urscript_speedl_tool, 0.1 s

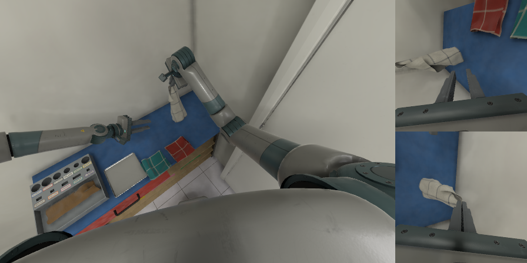R -138 509 620, -33 81 48, -46 -59 67, 2. L -290 671 463, 54 59 60, -26 80 -55, 30. Base. Head -12 58. Camera 1608, 0 85 53, 100 0 0

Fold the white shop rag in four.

speedl(in_tool([0.000, 0.000, 0.000, 0.00, 0.00, 0.00]), a=5) # right
rq_move(246) # right
speedl(in_tool([0.000, 0.000, 0.000, 0.00, 0.00, 0.00]), a=5) # left
rq_move(196) # left
set_base([0.000, 0.000, 0.00])
set_head([0.00, 0.00])
